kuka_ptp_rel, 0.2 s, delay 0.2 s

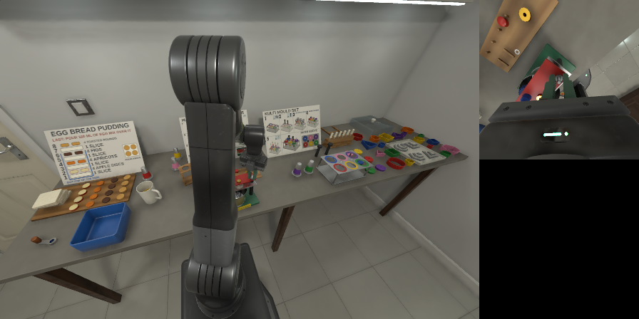R joints 24 25 102 0 53 17, 396 -218 143, 0 0 -100, -65 -76 0, 14. Torso joints 474. Base. Camera -87 -24 685, 74 -20 -65, -27 -96 0

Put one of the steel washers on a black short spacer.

PTP_REL {A1 0.04, A2 -0.03, A3 -0.01, A4 -0.02, A5 0.06, A6 -0.03}
GRIP(30.2)
